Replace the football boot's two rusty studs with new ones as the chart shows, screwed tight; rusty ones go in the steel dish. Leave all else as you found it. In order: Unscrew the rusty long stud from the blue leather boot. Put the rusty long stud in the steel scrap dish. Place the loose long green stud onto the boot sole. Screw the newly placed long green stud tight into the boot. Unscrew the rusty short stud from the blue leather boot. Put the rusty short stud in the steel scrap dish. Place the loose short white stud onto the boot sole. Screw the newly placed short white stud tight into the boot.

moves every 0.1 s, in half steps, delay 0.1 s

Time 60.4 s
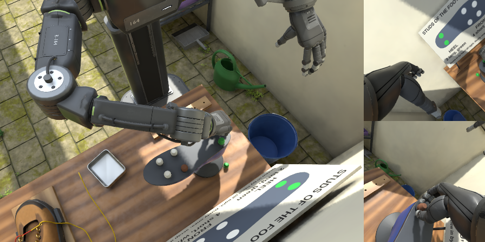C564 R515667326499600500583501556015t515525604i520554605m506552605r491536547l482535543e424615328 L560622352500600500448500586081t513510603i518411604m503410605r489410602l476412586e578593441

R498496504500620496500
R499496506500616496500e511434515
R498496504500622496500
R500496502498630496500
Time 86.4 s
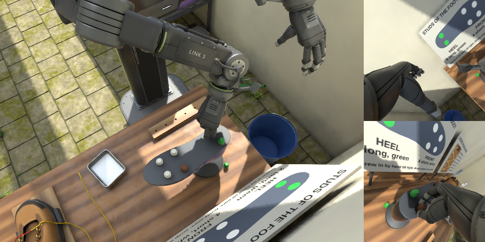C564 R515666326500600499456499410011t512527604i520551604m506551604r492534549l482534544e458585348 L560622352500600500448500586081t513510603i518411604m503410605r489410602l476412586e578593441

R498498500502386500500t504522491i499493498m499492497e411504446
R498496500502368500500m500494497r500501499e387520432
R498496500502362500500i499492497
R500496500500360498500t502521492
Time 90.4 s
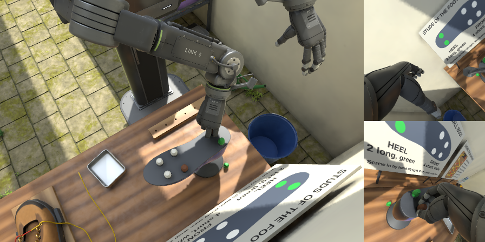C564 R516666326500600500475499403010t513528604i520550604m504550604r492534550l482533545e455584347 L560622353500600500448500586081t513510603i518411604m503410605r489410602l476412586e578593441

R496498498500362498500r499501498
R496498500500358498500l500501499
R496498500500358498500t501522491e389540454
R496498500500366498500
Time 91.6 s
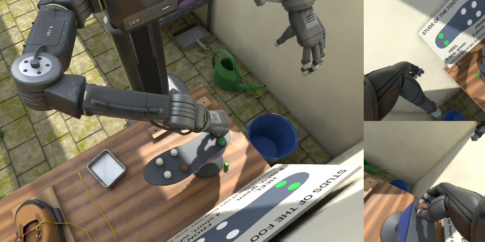C564 R515666326497600499593503537011t513529603i520552605m505552604r491536547l482535543e424609328 L560622352500600500448500586081t513510603i518411604m503410605r489410602l476412586e578594441

R500492502502432496500e549524508
R500484502e531502505
R500468502500486498500e514486505
R498456502t503523490m499489495
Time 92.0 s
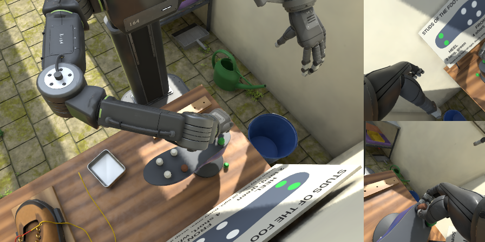C564 R515665326499600500566500575010t512529603i520551604m505552605r491536547l482535543e432615329 L560622352500600500448500586081t513510603i518411604m503410605r489410602l476412586e578594441

R498462502
R498476502i497488495m499487494
hold
R498496502
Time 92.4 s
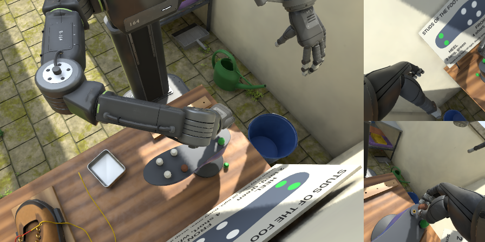C564 R515659326500600500565500576010t511529603i520551604m504553605r491536547l482535543e432612329 L560622352500600500448500586081t513510603i518411604m503410605r489410602l476412586e578594441

hold
Rt504519492i499490496m501490495
R490500503500502500500t503515494i499492497m501491496
R470502507500506500500
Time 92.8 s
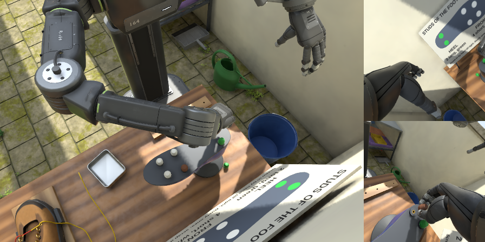C564 R515659326500600500565500576011t511529603i519551604m505553605r491536547l482535543e432612329 L560622352500600500448500586081t513510603i518411604m503410605r489410602l476412586e578594441

R443508511500510500500m500492496
R413518514500514500500t503517494i499491497m499491496
R391528514500518500500t503520492i499490496m499490495e383508495
R379538511502520500500t504523491i498488496m499489495e372510504
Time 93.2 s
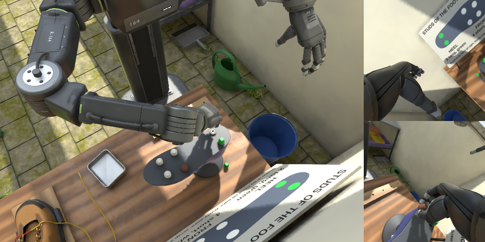C564 R508660327500600500568500573011t512528603i519551604m505552604r491536547l482535543e422612328 L560622352500600500448500586081t513510603i518411604m503410605r489410602l476412586e578594441

R374544507502522500500t504524489i498487495m500488494e367512514
R374550503502522500500e368516524
R373550498500522500500
R373552494500522500500t504523490
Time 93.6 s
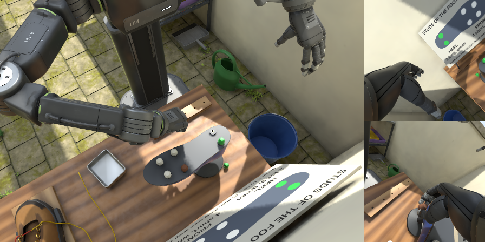C564 R484668328500600500578500562010t512529603i521551604m505552604r491536547l482535543e399614329 L560622352500600500448500586081t513510603i518411604m503410605r489410602l476412586e578594441

R375552489500522502500
R374554485502522502500
R378554481502522502500
R379556477500524502500
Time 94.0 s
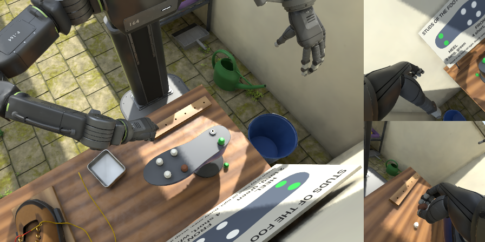C564 R463678326501600500586499551010t512529603i521551604m505552604r491536547l482535543e379618337 L560622352500600500448500586081t513510603i518411604m503410605r489410602l476412586e578594441

R381556473500524502500t504522491m499488495
R383558469500522502500
R386556464500522500500
R398554463500520500500t503520492i497489496m500489495
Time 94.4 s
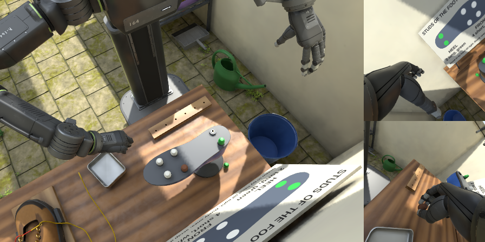C564 R442688321500600501592499539010t513529604i521550604m505552604r491536547l482535543e365622348 L560622352500600500448500586081t513510603i518411604m503410605r489410602l476412586e578594441

R413550466498518502500
R433544472498514502500t502519492m500490495
R454534480498510502500t502518493i497489496m500491496
R473520488i497490496
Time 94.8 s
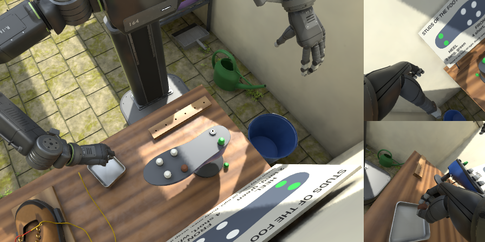C564 R428696315500600501596499529010t513529604i521551605m505552604r491536547l482535543e359624354 L560622352500600500448500586081t513510603i518411604m503410605r489410602l476412586e578594441

hold
hold
Rt502520492i498489496
hold
Rt501514495i499491497m500493497
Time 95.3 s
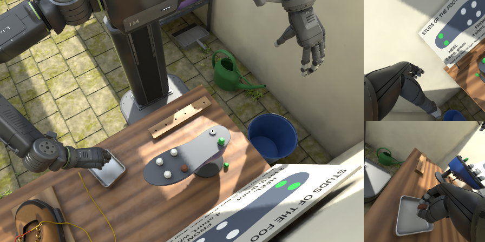C564 R425698314500600500596500528011t513528604i519551605m505552604r491536547l482535543e359624355 L560622352500600500448500586081t513510603i518411604m503410605r489410602l476412586e578594441

hold
R502498504
R504498504
hold
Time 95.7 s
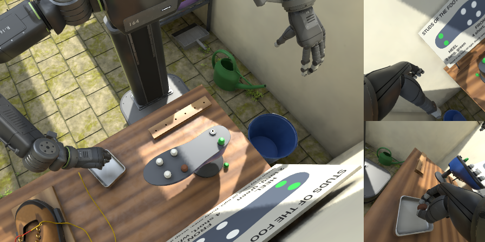C564 R426698314500600500596500528011t513528604i520551605m505552604r491536547l482535543e359624355 L560622352500600500448500586081t513510603i518411604m503410605r489410602l476412586e578594441

Rt501516494
hold
hold
R498518500
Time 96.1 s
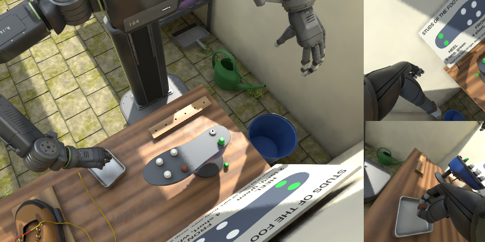C564 R426698314500600500596500528011t513528604i520551605m505552604r491536547l482535543e359624354 L560622352500600500448500586081t513510603i518411604m503410605r489410602l476412586e578594441

R498538500
R498548500
R498546502e516504480
R500538502t501517493i498490496m500492496
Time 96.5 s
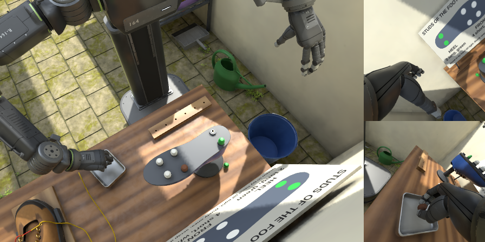C564 R426703314500600500596500528011t513528604i520551605m505552604r491536547l482535543e360625353 L560622352500600500448500586081t513510603i518411604m503410605r489410602l476412586e578594441

R500530502t501516494
R500520502
R500514502t501512496i498493498m500494498
Rt501504499i500498500m500498500
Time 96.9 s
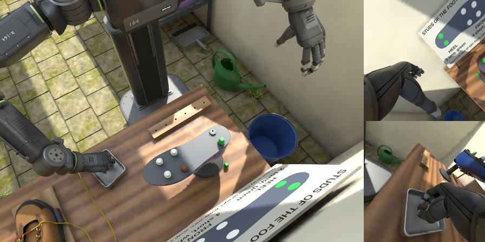C564 R426710314500600500596500528011t512528604i520551604m506552604r491536547l482535543e362626351 L560622352500600500448500586081t513510603i518411604m503410605r489410602l476412586e578594441

Rt501500500i500501500m500501500
Rt500499500i500501500m500501500
Rt500499500i500502500m500502500
Rt500498500i500502500m500502500
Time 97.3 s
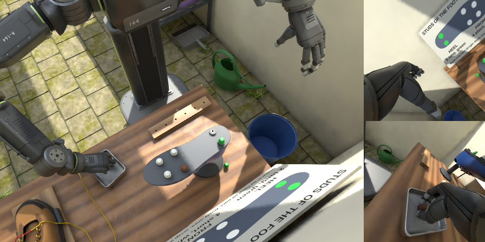C564 R426710314500600500596500528014t513526604i520552605m506553605r491536547l482535543e363626350 L560622352500600500448500586081t513510603i518411604m503410605r489410602l476412586e578594441

Rt500498500i500503500m500503500
Rt500498500
Rt500497500r500499503l500500502
Ri500501500l500499503
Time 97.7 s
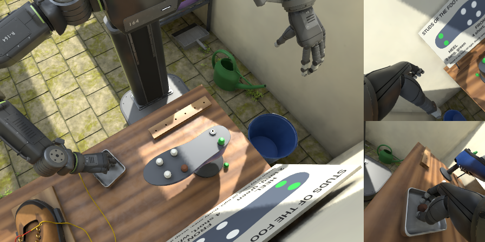C564 R426710314500600500596500528020t512524604i520556605m506556605r492536547l482535543e363626350 L560622352500600500448500586081t513510603i518411604m503410605r489410602l476412586e578594441

Ri500501500r500498506l500498505
Ri500501500m500501500r500500504
Rr500500502l500500503
Rr500500502l501500501
